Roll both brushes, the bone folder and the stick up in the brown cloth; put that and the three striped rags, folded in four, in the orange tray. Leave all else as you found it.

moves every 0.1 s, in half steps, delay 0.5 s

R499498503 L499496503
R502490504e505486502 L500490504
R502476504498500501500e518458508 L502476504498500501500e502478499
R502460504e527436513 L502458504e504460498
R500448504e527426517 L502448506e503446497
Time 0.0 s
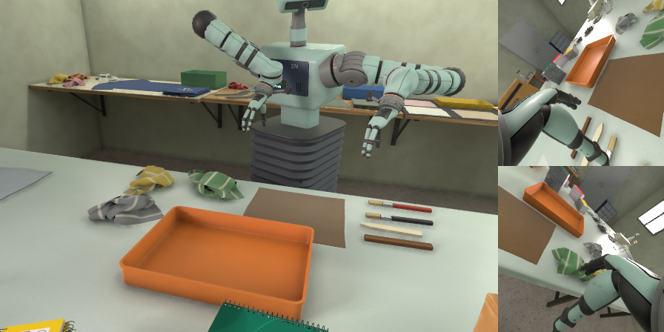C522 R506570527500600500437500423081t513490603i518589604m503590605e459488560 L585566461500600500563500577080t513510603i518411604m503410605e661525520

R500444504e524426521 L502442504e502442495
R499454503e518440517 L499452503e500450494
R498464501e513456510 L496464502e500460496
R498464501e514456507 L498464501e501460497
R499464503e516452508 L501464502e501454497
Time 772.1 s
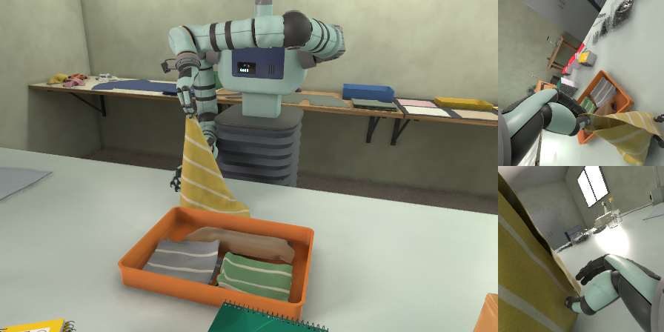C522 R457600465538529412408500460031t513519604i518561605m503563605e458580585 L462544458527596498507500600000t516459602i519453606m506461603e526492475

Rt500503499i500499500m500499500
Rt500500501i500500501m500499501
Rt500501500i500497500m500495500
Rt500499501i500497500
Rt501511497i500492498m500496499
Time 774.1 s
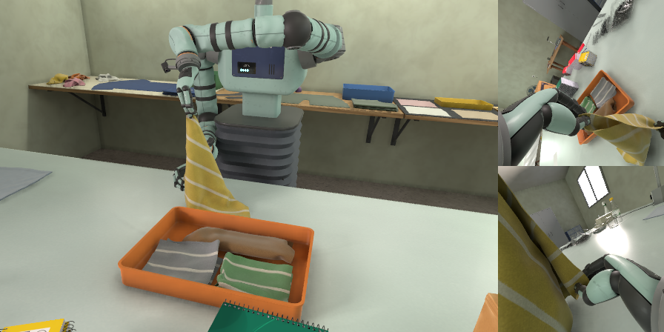C522 R457600465538529412408500460000t513545598i518548604m504546602e458580585 L462544459527596498507500600000t516459602i519453606m506461603e526492475

Rt504517489i498479490m501491496
hold
Rt504518488i498478489
Rm500491495
hold
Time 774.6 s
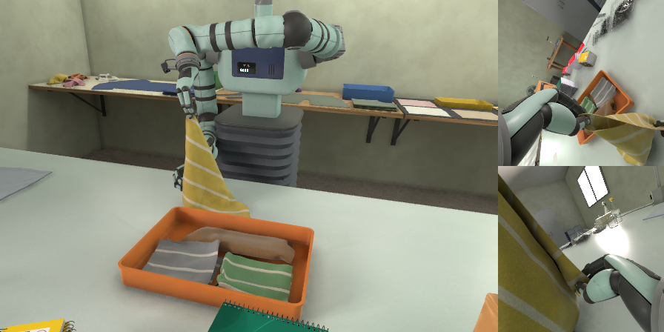C522 R457600465538529412408500460000t513546598i519548604m503545603e458580585 L462544458527596498507500600000t516459602i519453606m506461603e526492475

Rt503519488
hold
hold
Rt503519487i497479489
Rt503520487
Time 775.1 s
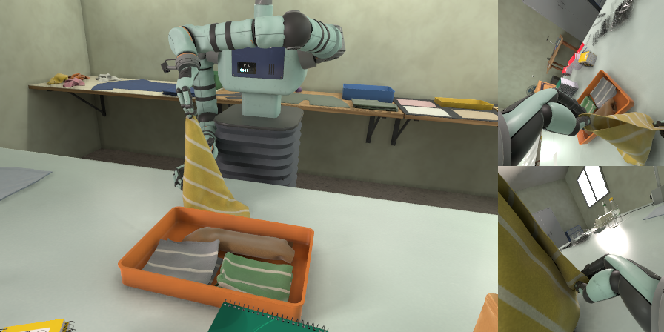C522 R457600465538529412408500460000t514545599i519548605m505545604e458580585 L462544458527596498507500600000t516459602i519453606m506461603e526492475

hold
hold
Ri498477488
hold
hold
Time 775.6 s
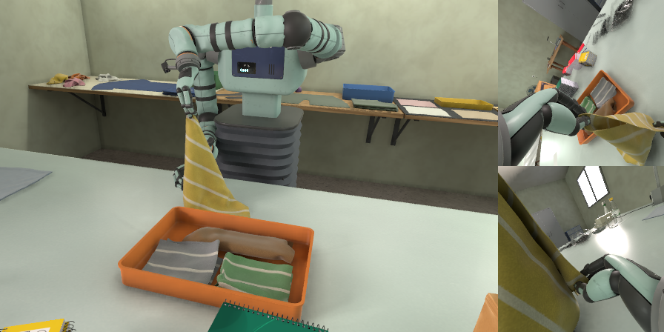C522 R457600465538529412408500460000t514545599i519548605m504543603e458580585 L462544458527596498507500600000t516459602i519453606m506461603e526492475

Rm500492496
hold
hold
hold
hold
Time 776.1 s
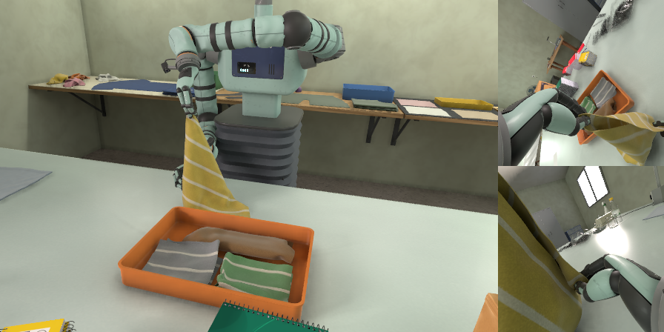C522 R457600465538529412408500460000t514546599i519549605m504543603e458580585 L462544458527596498507500600000t516459602i519453606m506461603e526492475

hold
hold
hold
hold
hold
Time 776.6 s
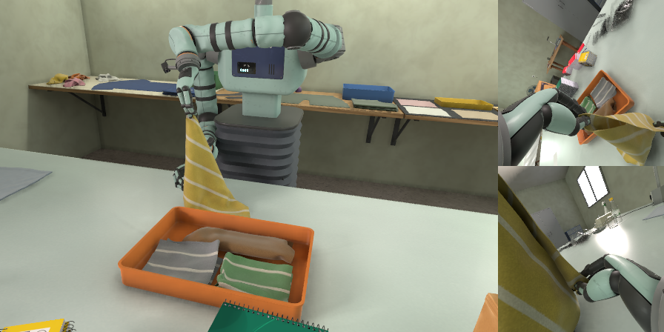C522 R457600465538529412408500460000t513546599i518548605m503543603e458580585 L462544458527596498507500600000t516459602i519453606m506461603e526492475

R498492501501498502500 L507496501499502503500
R494486502503494503500 L513494499500504504500
R493482503506492504500 L517490499499504507500
R490480502507488506500 L519490499499504509500
R490474502508486508500 L522490500500504511500
R490472502508486510500 L523488499498504512500
R487470501511484511500 L527488498498506512500
R489468500511482511500 L529488497499506513500
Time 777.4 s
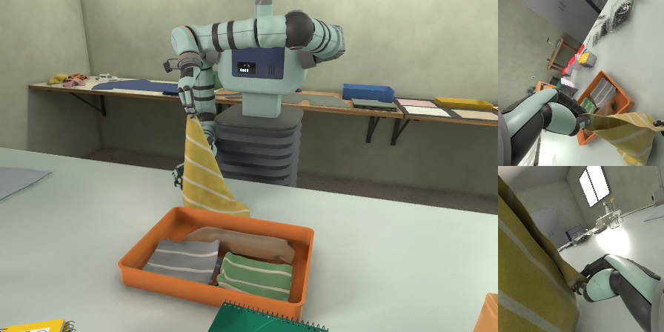C522 R456599465539531413409499459000t513546599i518548605m503543603e455580585 L463544458526597498509500600000t516459602i519453606m506461603e528492474

R490466502511482511500e415478477 L529488497499506513500
R492464501509482511500e418474473 L530486499499506513500
R493464499509482511500e428470471 L530486499499504513500
R496466500511484511500e436470470 L530488499499504513500
R497466499509484511500 L529488497498504512500
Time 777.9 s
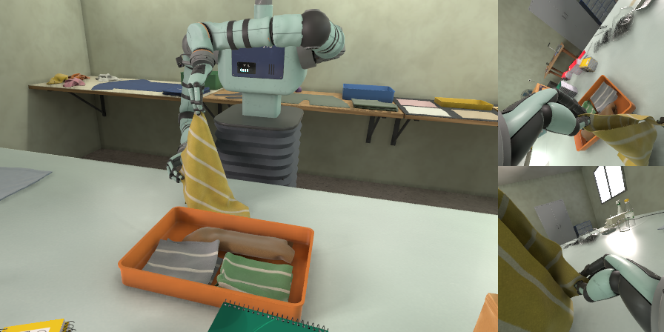C522 R454594465546539420414496449000t513546599i518548605m503543603e436579583 L468542457516599495513503599000t516459602i519453606m506461603e539491469

R499468498509484511500 L527490498498504512500
R499468498507486512500 L525488498498504512500
R500466496507486512500t504520487 L528488499498502512500
R500464496505484513500 L528486499498502512500
R500464496505484513500 L528488499498504512500
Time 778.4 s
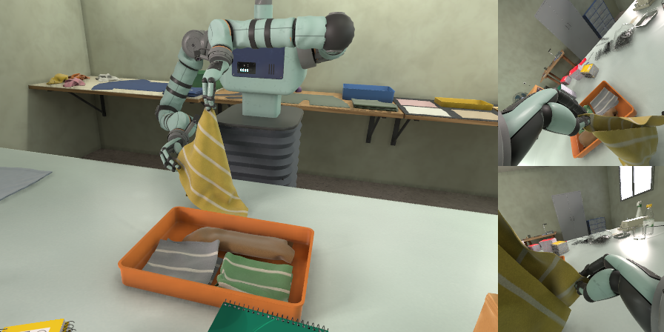C522 R451585466553553434425494434000t513546599i518548605m503543603e415572577 L476539456502600493518506598000t516459602i519453606m506461602e553493466

R500464496505484513500 L528488499498504512500
R500464496503484514500e460456465 L528488499497502510500
R500464494504484516500 L527488498497502510500
R500462494504484516500 L527488498498502512500
R500460496504486516500 L528490499498502512500
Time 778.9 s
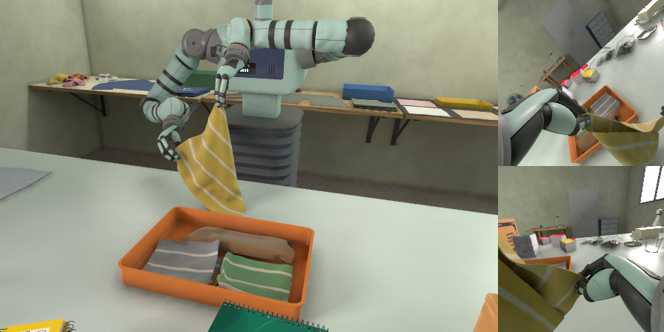C522 R451577465555563446436490424000t513546599i519548605m503543603e403563569 L482536455490599492520510597000t516459602i519453606m506461602e565495464

R500460496502486514500m501491495 L528490499498502512500
R500460496502486514500i497476488 L525492498498502512500
R502460495504486516500 L523494497498502512500
R501458493504488516500 L524498495498502512500
R501456493502490516500t505521486 L524498496499500513500
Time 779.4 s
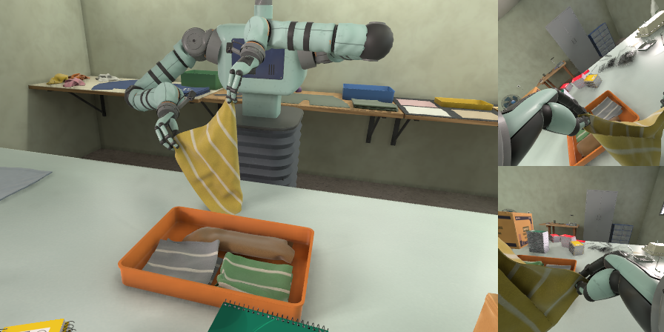C522 R450568463553573457450486414000t513547599i519548605m503543604e393552560 L489534454480597490521514597000t516459602i519453606m506461602e577497465

R506452493502488516500 L524498496499498513500
R506448493501488519500 L524500496499498513500
R506448493502488521500 L524500496500498515500
R508446492502488521500 L525500498500498515500
R508448492501490519500 L523498497497496514500
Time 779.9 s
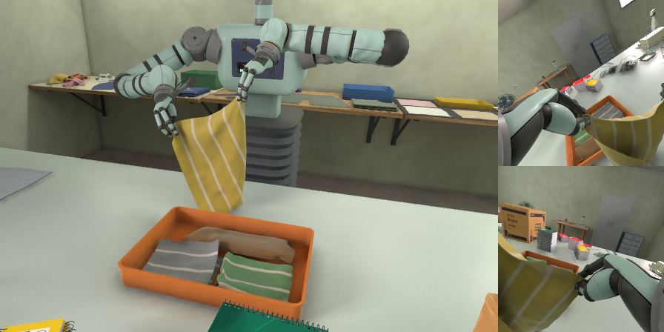C522 R450558461547581466463482409000t512546600i519547605m502542603e388541551 L495532453469594489522518596000t516459602i519453606m506461602e588501468

R508452492499492520500 L521500498497496514500
R508456492501492517500 L519500499498496512500
R508460492499492513500 L515498500499498509500
R505470496500494511500 L513498499499498509500
R502478499499496509500 L509498501
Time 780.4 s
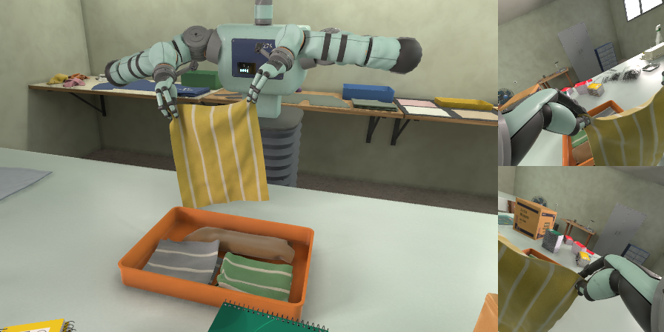C522 R451545459535589472478479405000t512547599i519547605m502542603e386529541 L501533451457589488517521596000t516459602i519453606m506461602e599505472

L504496500499500503500
R501494502 L501498502
hold
hold
hold
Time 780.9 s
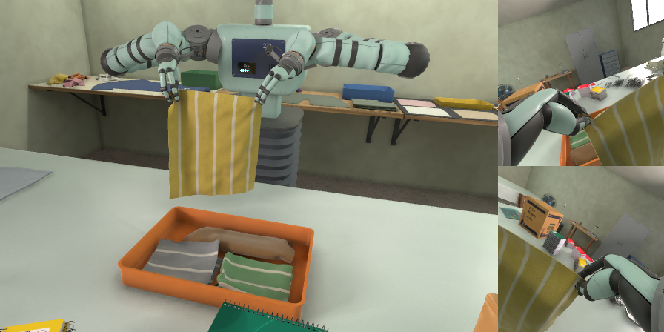C522 R452534457523594474488476404000t512547599i519547605m502542603e387520534 L506533450448584486512524596000t516459602i519453606m506461602e606508477

hold
L499496503
hold
hold
hold
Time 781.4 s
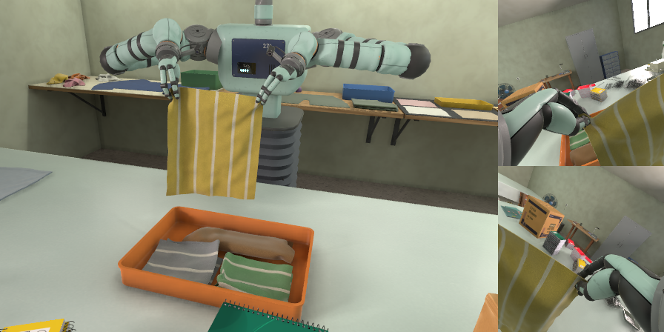C522 R452533456521594474489475404000t512547600i519547605m502542603e387519533 L506533450447583485512524596000t516459602i519453606m506461602e607508477

hold
hold
hold
hold
hold
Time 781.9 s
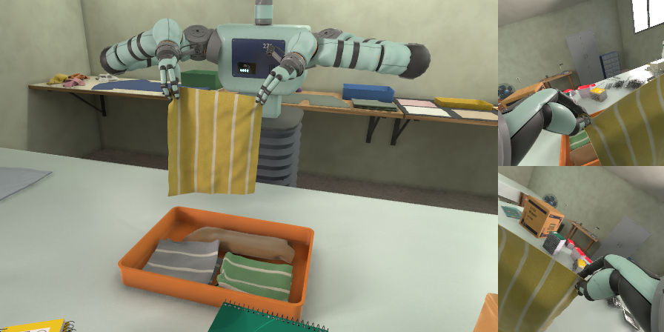C522 R452533456521594474489475404000t512547600i519547605m502542603e387519533 L506533450447583485512524596000t516459602i519453606m506461602e607508477

hold
hold
hold
hold
hold
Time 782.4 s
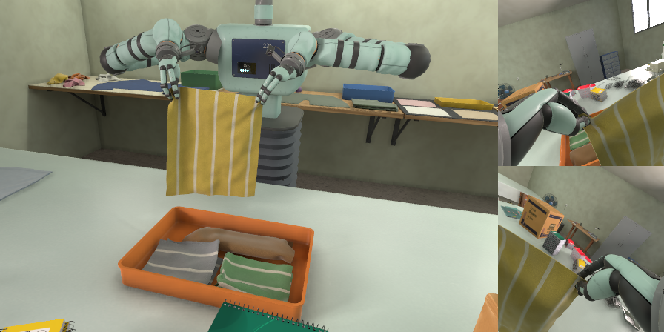C522 R452533456522594474489475404000t512547600i519547605m502542603e387519533 L506533450447583485512524596000t516459602i519453606m506461602e607508477

hold
hold
hold
hold
hold
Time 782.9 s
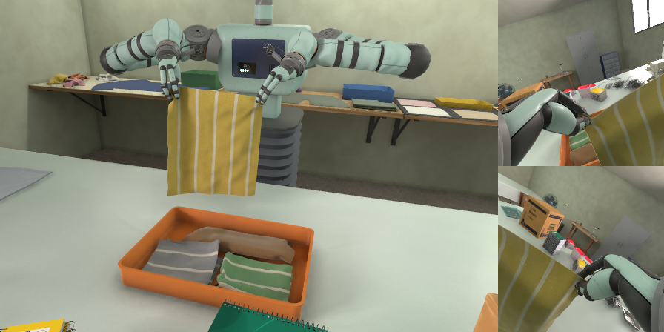C522 R452533456522594474489475404000t512547600i519547605m502542603e387519533 L506533450447583485512524596000t516459602i519453606m506461602e607508477

hold
hold
R493502494502496499500 L493502505501496502500
R486508486502492499500 L487508505503494501500
R480512482500490500500 L481514506502494499500
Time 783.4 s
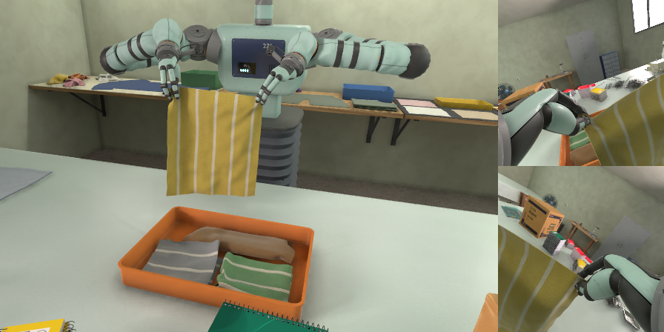C522 R452533456522594474489475404000t512547600i519547605m502542603e387519533 L506533450447583485512524596000t516459602i519453606m506461602e607508477

R475516480503488501500 L477516507502492499500
R475518480503488501500 L475518508503492501500
R476518484502488499500 L476518510503492501500
R478518489502488499500 L476518510
R481516495503488501500 L478518509502496499500
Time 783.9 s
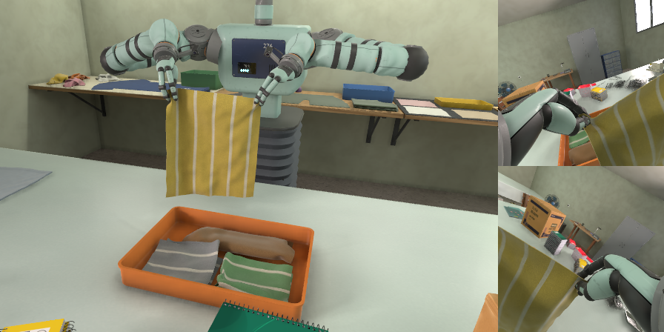C522 R451534455523594475492476403000t512547600i519547605m502542603e387519534 L505534451447583485509523597000t516459602i519453606m506461602e605510476

R484512504503490501500 L485514515503498501500
R491510515502492499500 L489510522
R497508523502494499500 L494508533502502499500
R497508529503494501500 L496508543
R498510533503494501500 L499508544503502501500
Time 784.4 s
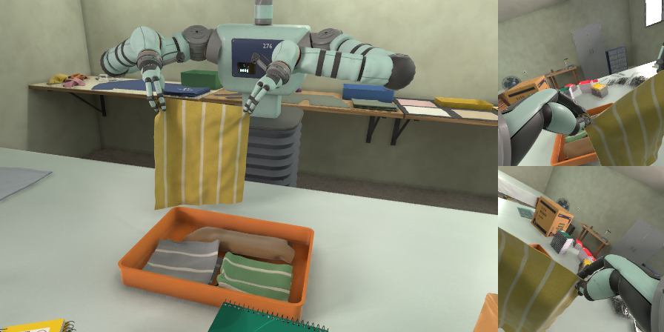C522 R444540450525595480503479402000t512547600i519547605m502542603e386521536 L498540452448584483503521598000t516459602i519453606m506461602e595516472

R500510532504496500500 L497510545504502500500
R497512529504496500500 L498512542504500500500
R496514528503496501500 L496516538
R498516527503496501500 L495518535504498500500e479536507
R498518527504496500500 L495518535504496500500e476552514
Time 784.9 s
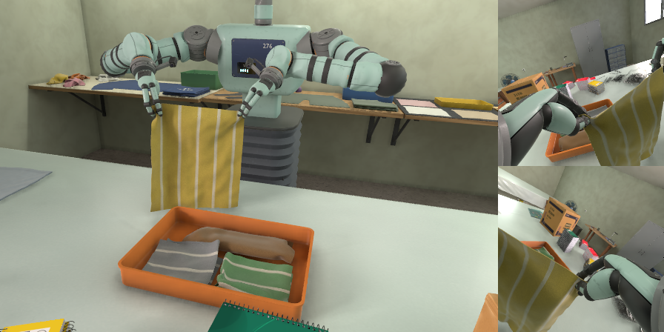C522 R441544454526595484510481402000t512547600i519547605m502542603e383522541 L495544459448584485503519598000t516459602i519453606m506461602e590520471

R496520528504496500500 L497518534504496498500e476564521
R499520529504496500500 L496520532504496498500e478566524
R498520527504498500500 L495524530e482564529
R496522528504500500500 L497524529503498501500e486562534
R497524529504500500500 L497524529504500500500e489560537
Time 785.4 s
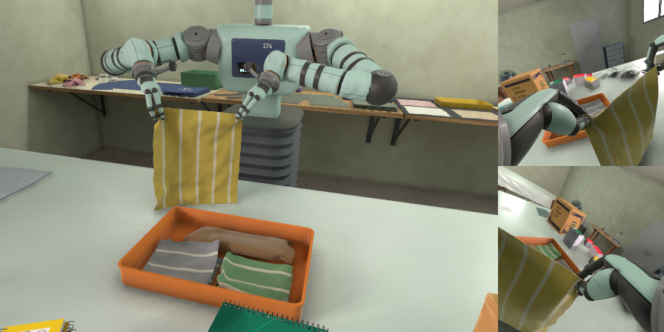C522 R440548461526596488514484402000t512547600i519547605m502542603e381522548 L493548470448584488503516599000t516459602i519453606m506461602e586527472

R499524529504500500500 L497524529504500500500e490556539
R498526527505500502500 L499526529504500500500e493550540
R498526527 L498528527504500500500e495546541
R498524527504498500500 L498526527e496544543
R498524527504498500500 L498524527503500501500e496540543
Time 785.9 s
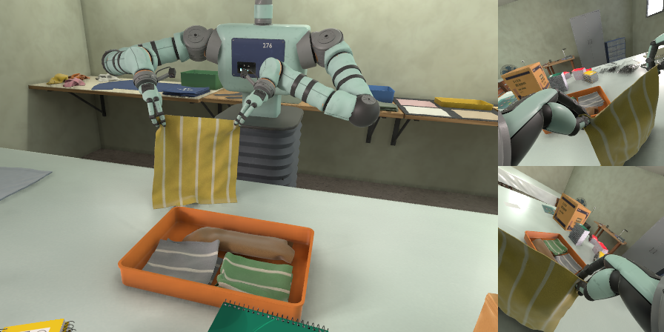C522 R439554468526596492516487402000t512547600i519547605m502542603e379522554 L492554477448585489500513599000t516459602i519453606m506461602e580545479

R497526529505500502500 L496524528504500500500e497538545
R497524529505500502500 L496526528504500500500e496534543
R497524529504500500500 L497526529504500500500
R499526529504500500500 L498528531504500500500
R499526529505500502500 L497526529504500500500
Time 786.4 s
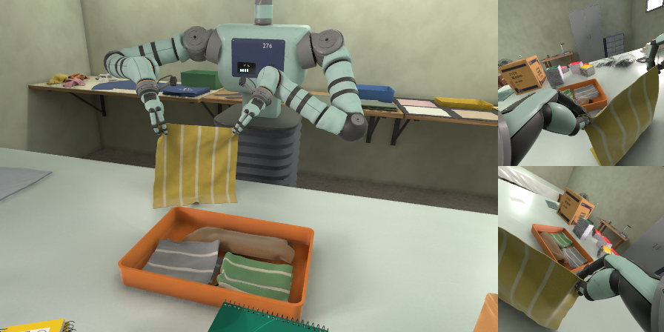C522 R438563476526597496517491402000t512547600i519547605m502542603e378523560 L491563485448585493500509600000t516459602i519453606m506461602e578559491

R497526529505500502500 L499526529506500500500
R498524527504500500500 L498524527
R498520522504500500500 L499520524504500500500e502510521
R499514518 L499514518e503512523
R501508513503500501500 L501508513503500501500e502512521
